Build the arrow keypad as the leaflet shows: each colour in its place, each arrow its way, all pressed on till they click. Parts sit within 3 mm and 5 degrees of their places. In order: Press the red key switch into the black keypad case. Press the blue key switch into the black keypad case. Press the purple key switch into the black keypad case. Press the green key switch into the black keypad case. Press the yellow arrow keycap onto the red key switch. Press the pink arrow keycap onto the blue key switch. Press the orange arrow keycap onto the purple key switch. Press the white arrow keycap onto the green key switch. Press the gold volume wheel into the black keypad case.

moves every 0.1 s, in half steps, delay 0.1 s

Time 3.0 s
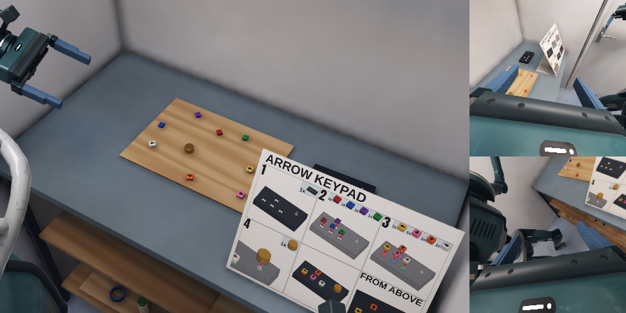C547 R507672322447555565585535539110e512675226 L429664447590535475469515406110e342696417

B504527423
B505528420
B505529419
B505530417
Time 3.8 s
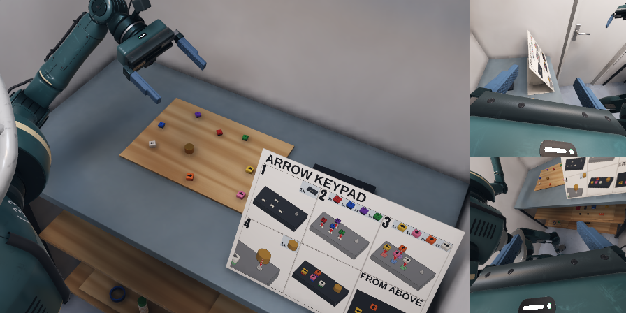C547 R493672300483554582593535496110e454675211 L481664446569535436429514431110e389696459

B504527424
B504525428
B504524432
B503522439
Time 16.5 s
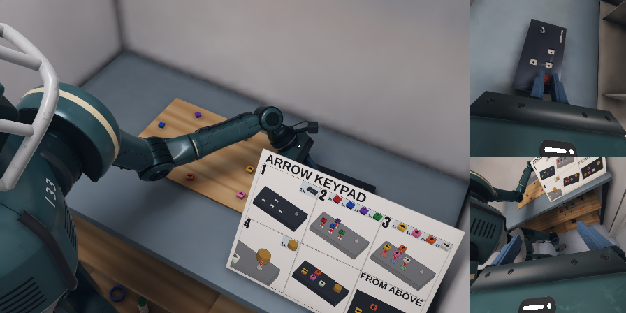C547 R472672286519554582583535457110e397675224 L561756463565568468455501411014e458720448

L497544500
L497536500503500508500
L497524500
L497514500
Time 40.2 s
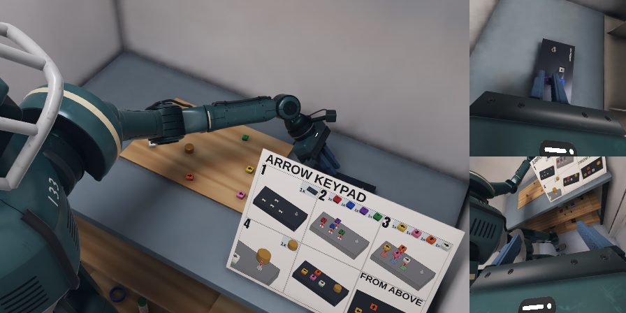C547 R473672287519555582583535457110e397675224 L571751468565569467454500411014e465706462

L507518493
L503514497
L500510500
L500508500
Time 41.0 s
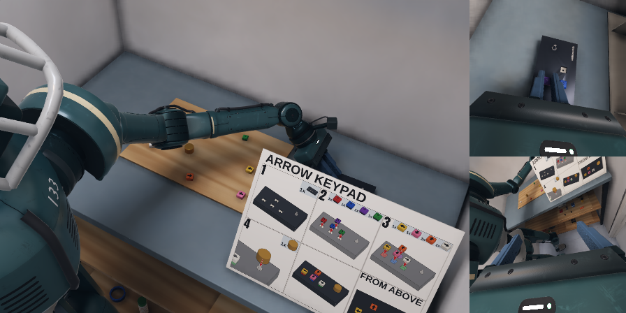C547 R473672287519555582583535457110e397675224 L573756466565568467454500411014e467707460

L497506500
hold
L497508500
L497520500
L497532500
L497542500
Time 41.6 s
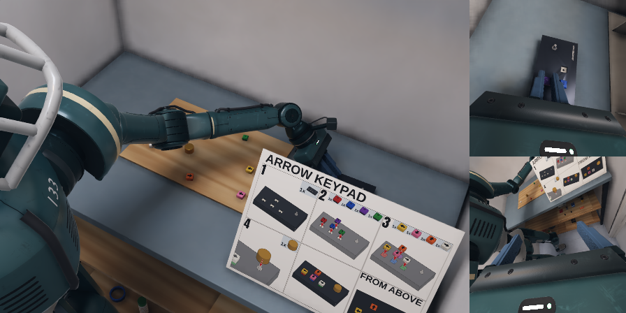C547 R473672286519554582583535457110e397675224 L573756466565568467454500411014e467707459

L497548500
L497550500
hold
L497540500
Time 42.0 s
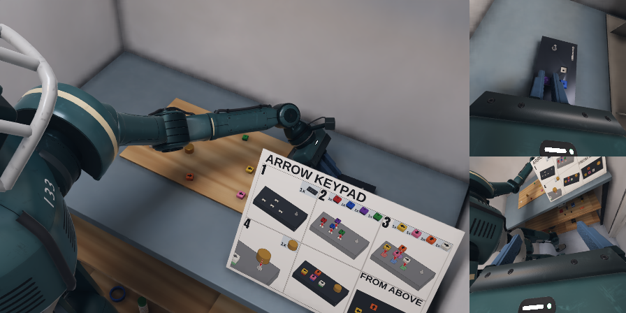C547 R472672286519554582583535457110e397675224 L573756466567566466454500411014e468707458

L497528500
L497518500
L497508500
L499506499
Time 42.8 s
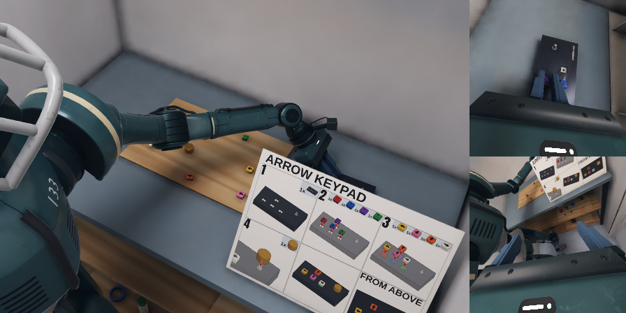C547 R473672287519555582583535457110e397675224 L573756466565568467455501411014e467707459

L497542500
L497550500
hold
hold
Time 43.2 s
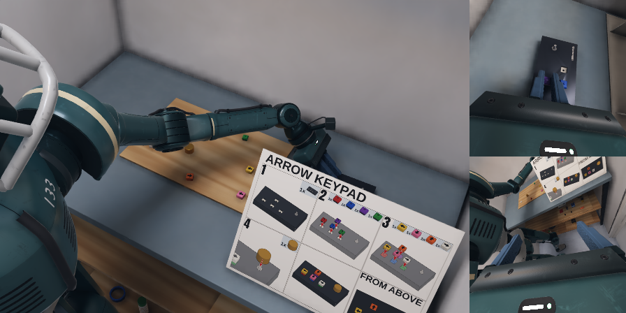C547 R472672286519554582583535457110e397675224 L573756466567566466454500411014e468707458

L497540500
L497528500
L499518499
L499508499
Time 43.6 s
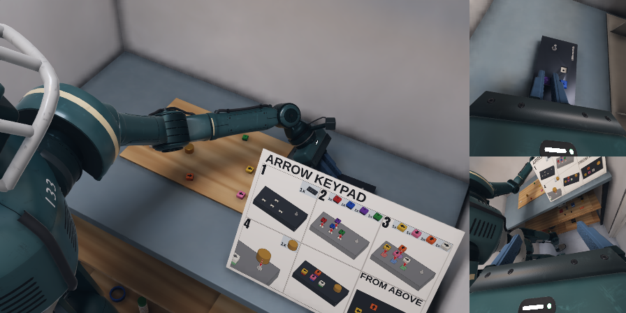C547 R472672286519554582583535457110e397675224 L573756466566567466454500411014e468708459

hold
L499506499
hold
hold
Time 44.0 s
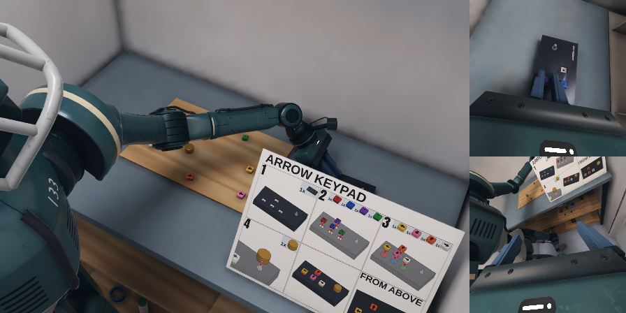C547 R473672287519555582583535457110e397675224 L573756466565568467455501411014e467707459

L500500500
L500494500
hold
hold
hold
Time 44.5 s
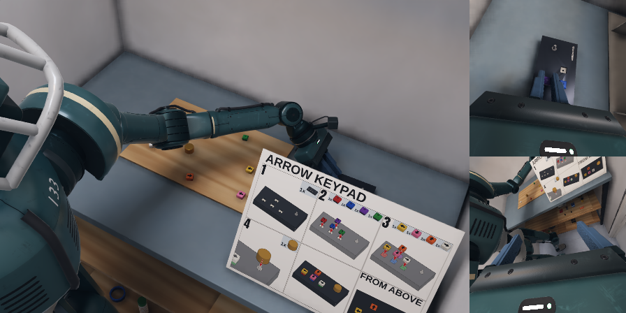C547 R473672287519555582583535457110e397675224 L573755466564569467454500411014e467707459

L500486500
L503472500e495488514
L515472495
L531482488
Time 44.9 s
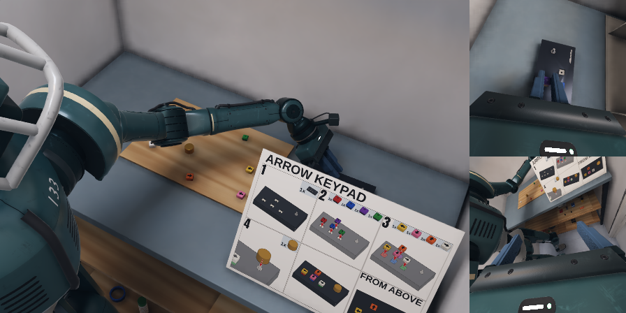C547 R473672287519555582583535457110e397675224 L573751466565569467454500411014e467706461

L539496485
L538508486
L522518491
L508524497
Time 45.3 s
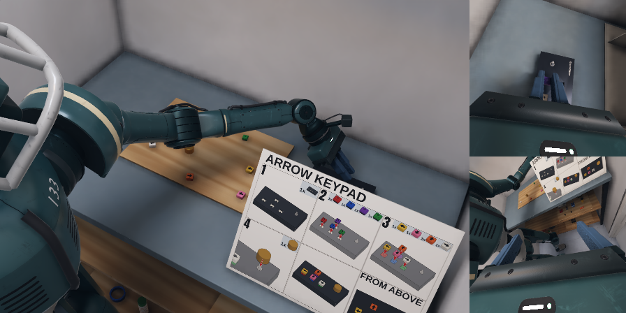C547 R473672287519555582583535457110e397675224 L581751463564569467454500411014e474704458

L500524500
L499518499
L501510499
L500506500
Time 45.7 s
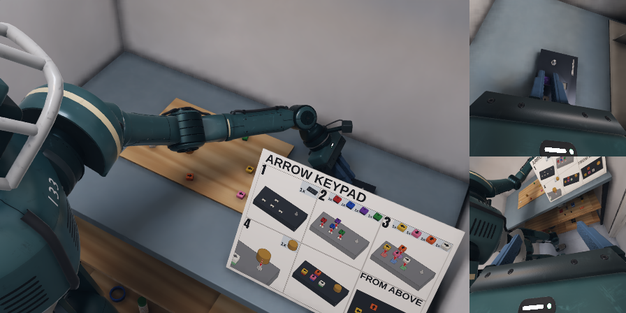C547 R473672287519555582583535457110e397675224 L581755463565569467454500411014e476704455

hold
hold
L500506500499500501515
hold
hold
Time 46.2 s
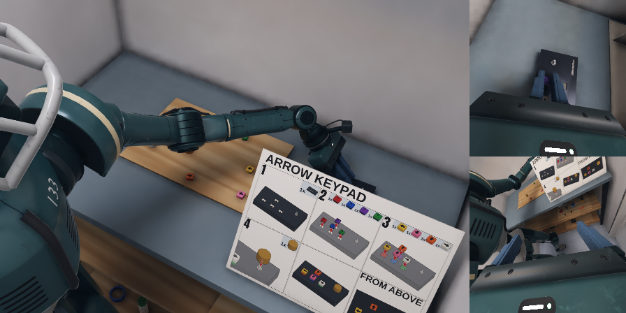C547 R473672287519555582583535457110e397675224 L581755463565569467454500411017e477704455

hold
L496492502
L493480504
L485470510
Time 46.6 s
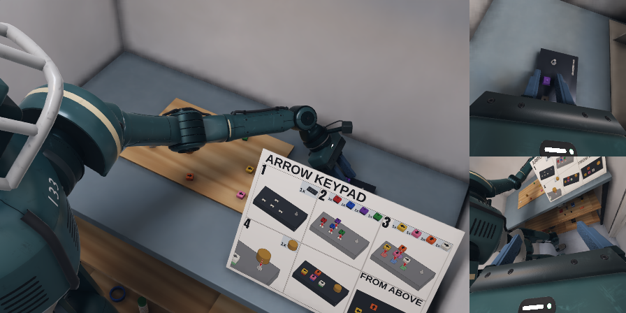C547 R473672287519555582583535457110e397675224 L581755463564569467454500411029e476704455

L475466515
L474470514
L480482509
L490492505500500500500
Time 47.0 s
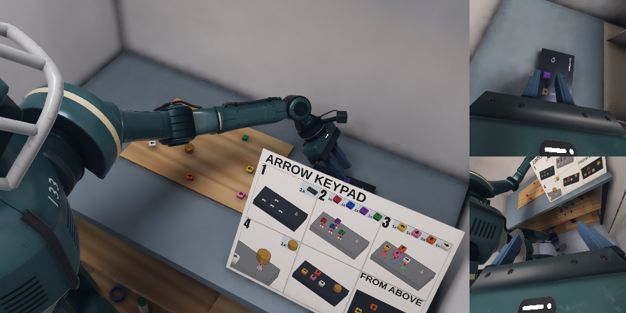C547 R473672287519555582583535457110e397675224 L577748466565569467455500411029e470704460

L496496504
hold
hold
hold
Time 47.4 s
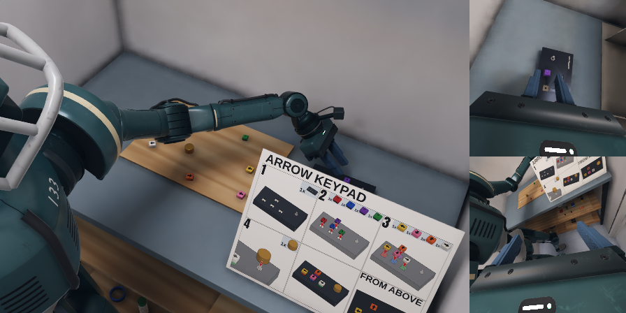C547 R473672287519555582583535457110e397675224 L575747466565569467455500411029e468704461

hold
L508510494
L517520491
L519528488500498500500
L519530488
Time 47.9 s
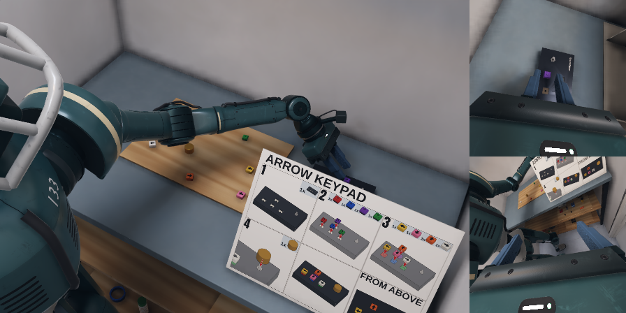C547 R473672287519555582583535457110e397675224 L578750465565569467455500411029e471704460

L514524491
L510512495
hold
L501502499
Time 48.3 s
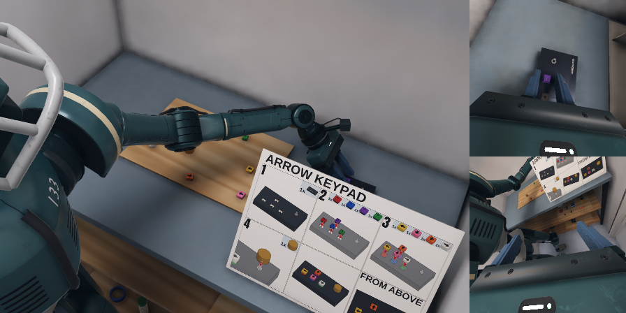C547 R473672287519555582583535457110e397675224 L580754464565569467455500411029e475705456

hold
hold
hold
L500500500500500500471
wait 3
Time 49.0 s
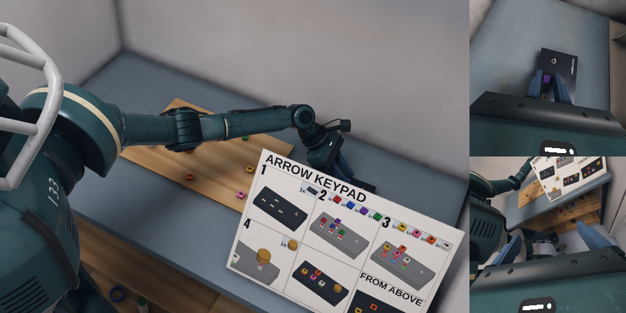C547 R473672287519555582583535457110e397675224 L580754464565569468455500411019e475705456

hold
hold
L500494500
L500482500
L492476506
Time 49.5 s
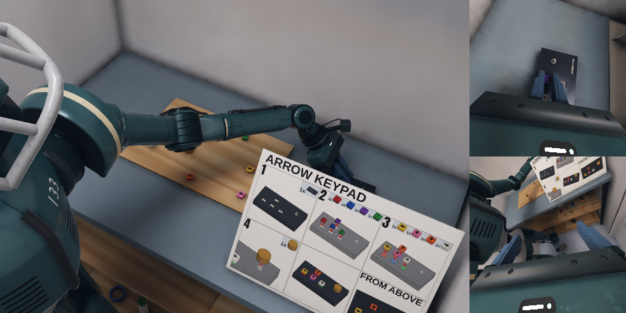C547 R473672287519555582583535457110e397675224 L580754463565569467455500411014e475705456

L474482514
L461492518500502500500
L459498517
L469502512500502500500
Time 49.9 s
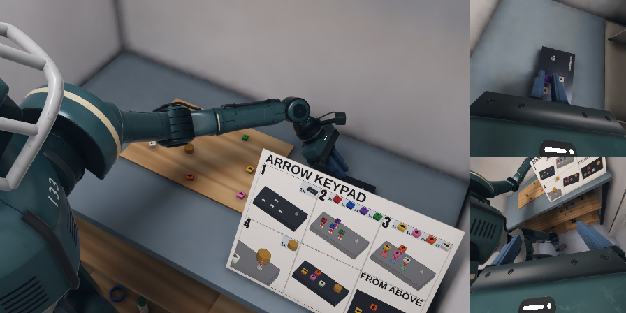C547 R473672287519555582583535457110e397675224 L576750466565569467455500411014e469705460

L480504506
L492502503
hold
L499500501
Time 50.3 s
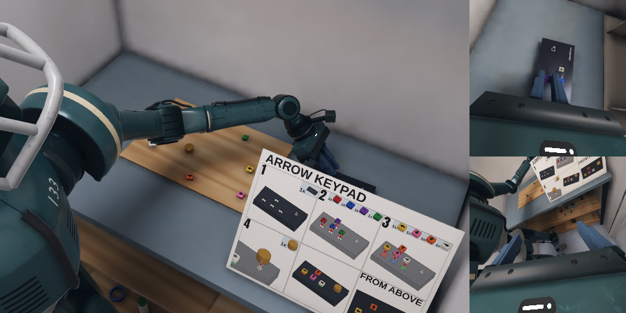C547 R473672287519555582583535457110e397675224 L571751468564569467454500411014e464706462

hold
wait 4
L504508496
L507514493
L505516494
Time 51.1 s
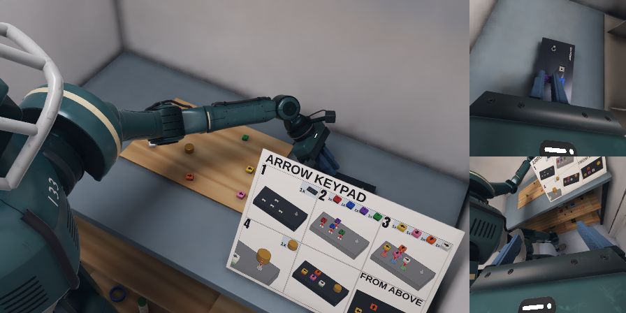C547 R473672287519555582583535457110e397675224 L571752467564569467454500411014e465706462

L501512499
L500510500
L500508500
L500510500
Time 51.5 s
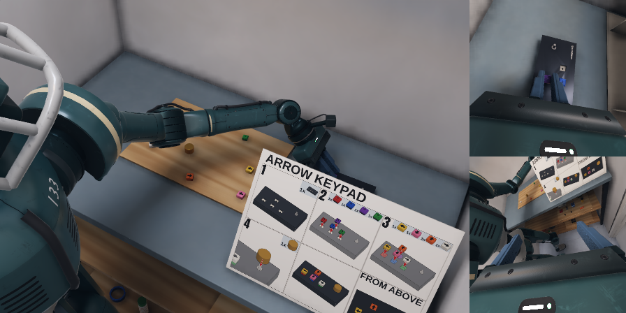C547 R473672287519555582583535457110e397675224 L572754467564569467454500411014e466707461

L500512500
L499512501
hold
hold
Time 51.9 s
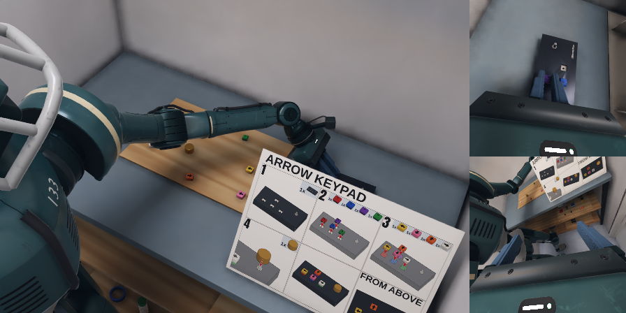C547 R473672286519555582583535457110e397675224 L572755467565568467454500411014e466707460

L499520499
L499532499
L497542500
L497548500
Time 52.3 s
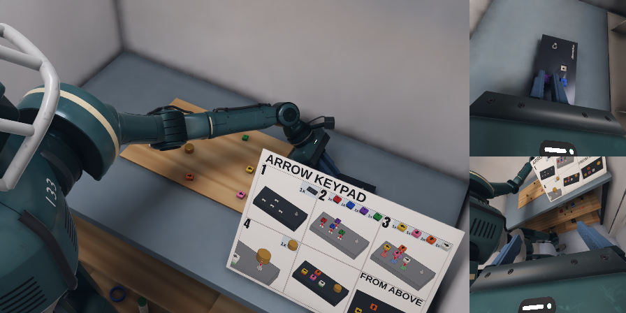C547 R472672286519554582583535457110e397675224 L572756467566567467454501411014e467707459

L497548500
L497546500
L497538500
L497526500
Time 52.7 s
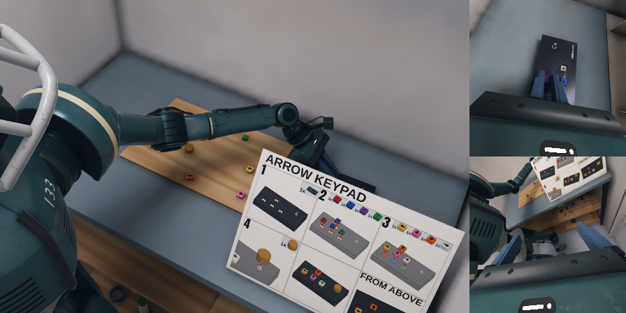C547 R472672286519554582583535457110e397675224 L572756467567566466454500411014e467708459

L497514500
L497506500e497492509
L499504499e499492507
hold
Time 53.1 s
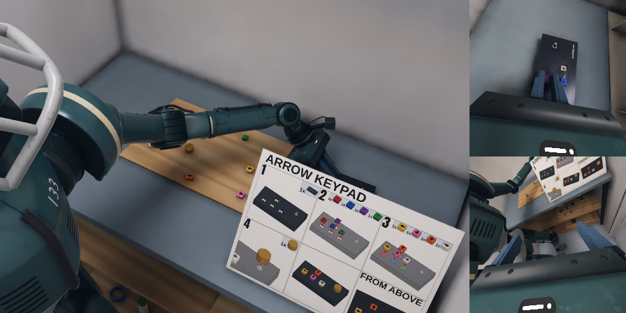C547 R473672287519555582583535457110e397675224 L572756467565568467454500411014e466707460

hold
hold
L497502500501500501510
L497502500501500501509
hold
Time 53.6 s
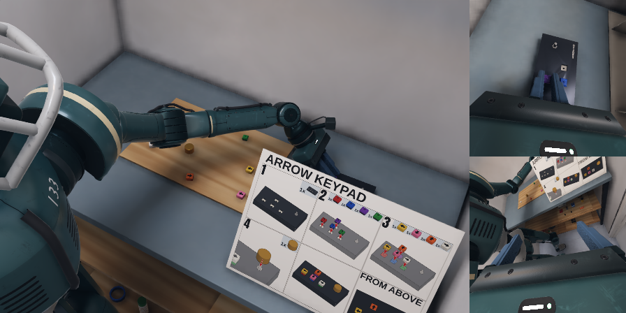C547 R473672287519555582583535457110e397675224 L572756467565569467455500411018e466707460

L500504500
L499494501
L494478503
L481462515
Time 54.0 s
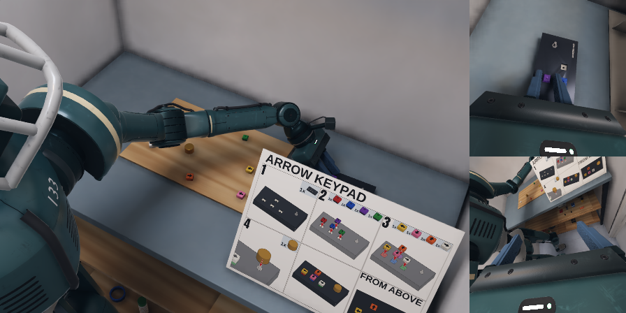C547 R473672287519555582583535457110e397675224 L571756467564569467454500411023e466707461

L457454528499498501500
L432464543500496503500
L417480553502496504500
L411494559502496504500
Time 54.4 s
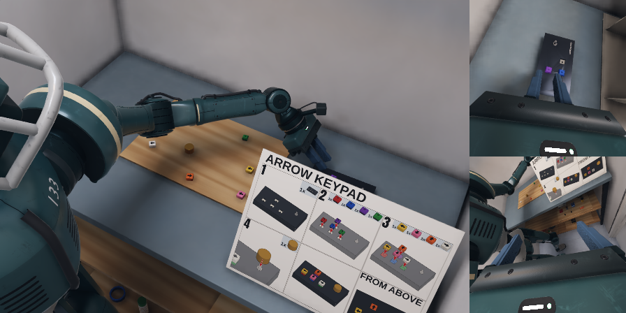C547 R473672287519555582583535457110e397675224 L563748472564570468456500410023e456704467

L410498561502496504500
L407500561503496506500
L406500562503494506500
L407502561500494506500
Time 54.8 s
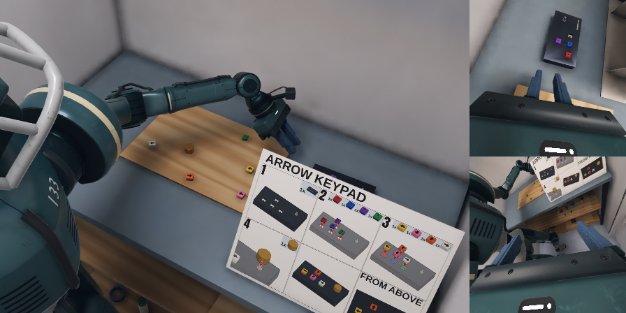C547 R473672287519555582583535457110e397675224 L543746485563573472459500409023e440703472

L408502562500494506500
L408502562502496504500
L406500562503496506500e445488503
L414500556503496506500e453486503
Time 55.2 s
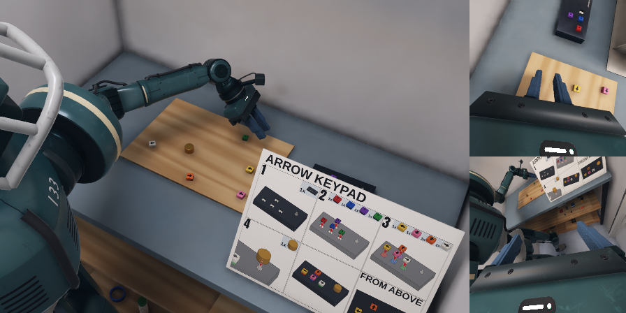C547 R473672287519555582583535457110e397675224 L524746498561575475463500407023e427702472

L426500549502496504500e463488501
L447500535500496503500
L468502522
L485502510
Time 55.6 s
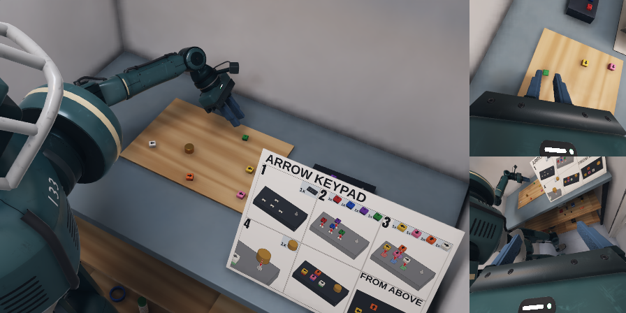C547 R473672287519555582583535457110e397675224 L508746509560577478466500406023e418700473

L493502504
hold
hold
hold
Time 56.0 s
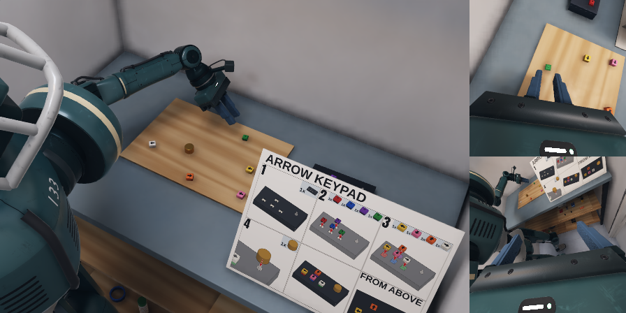C547 R473672287519555582583535457110e397675224 L506747510560577478466500406023e417700472

hold
L510510495500496500506
L518522492500494500500
L528536488500492500500
L534544488501490501500
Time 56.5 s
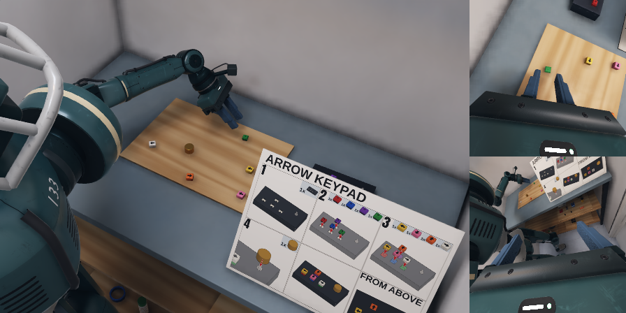C547 R473672287519555582583535457110e397675224 L509750509560577480469500405029e418701472

L531542488
L524534489500496500500
L514524494
L507514498
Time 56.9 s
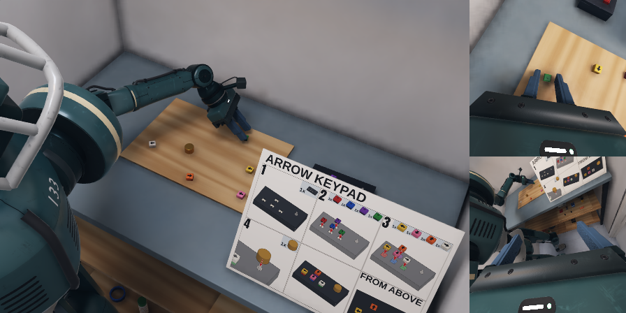C547 R473672287519555582583535457110e397675224 L515758507561578483473500404029e423704470

L503508500
hold
L501500499
hold
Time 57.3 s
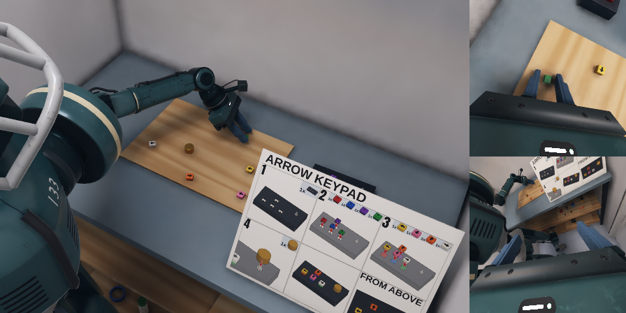C547 R473672287519555582583535457110e397675224 L515759507561578483473500404029e424705470

L500500500
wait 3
L500500500500500500471
hold
hold
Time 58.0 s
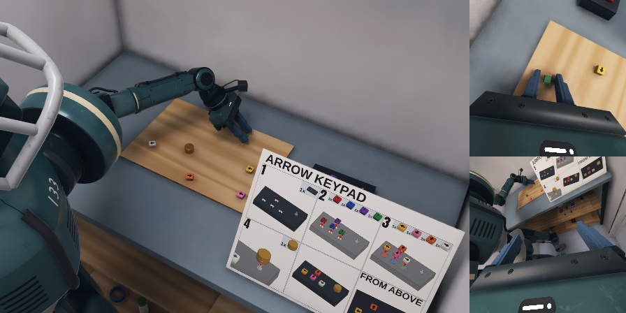C547 R473672287519555582583535457110e397675224 L515759506561578483473500404025e424705470

hold
hold
hold
L501492499
L501478499
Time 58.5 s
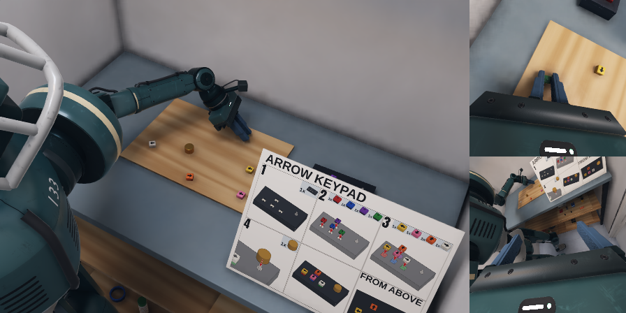C547 R473672287519555582583535457110e397675224 L515759506561578483473500404014e424705470

L511460491500502500500
L528444477
L548446460500504500500
L565464446500508500500e530486515
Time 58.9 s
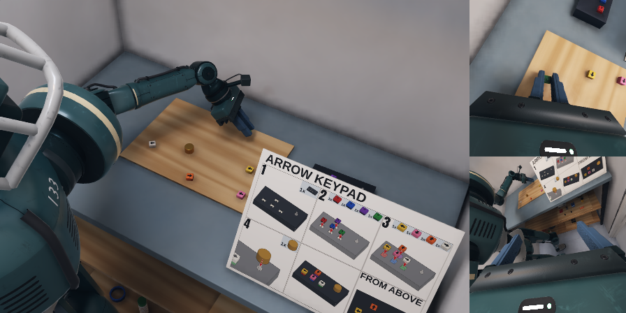C547 R473672287519555582583535457110e397675224 L518752504561577482472500404014e423703471

L576484437500510500500
L579494434500508500500
L579496434500508500500
L580496433500508500500
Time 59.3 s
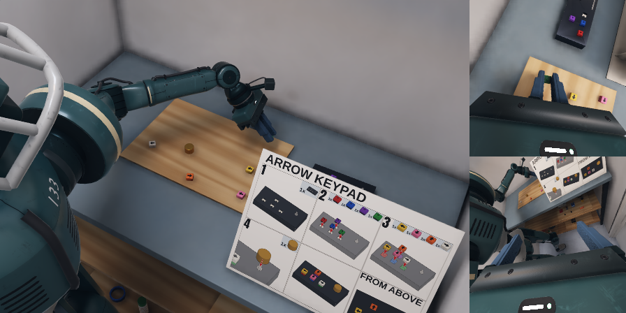C547 R473672287519555582583535457110e397675224 L533747491559578479466500406014e432701474

L582496434500508500500
L577498435500508500500
L579498434499510499500
L579498434500510497500
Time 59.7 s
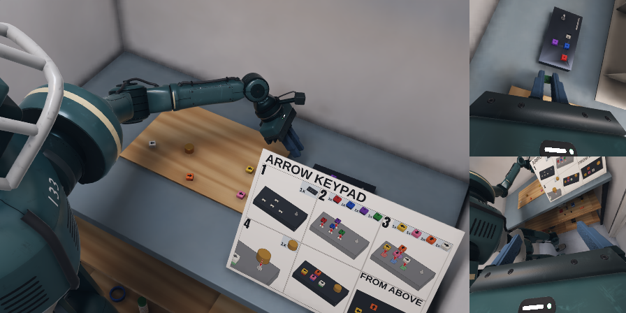C547 R473672287519555582583535457110e397675224 L550746477557578475461500408014e445700473

L577502435501508499500
L572510438500506500500
L563518444
L550524456
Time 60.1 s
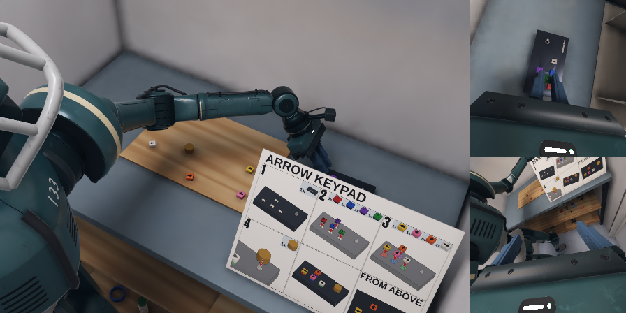C547 R473672287519555582583535457110e397675224 L566747463556578472455500411014e461701468

L534522469
L519514482
L510508493
L504504496
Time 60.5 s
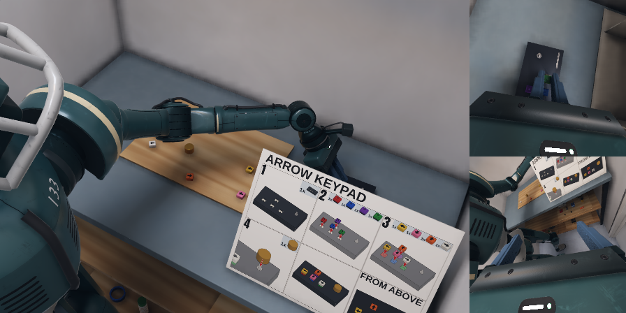C547 R473672287519555582583535457110e397675224 L574750456556578471455500411014e469703461

hold
hold
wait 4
L503508497
L503514494500502500500
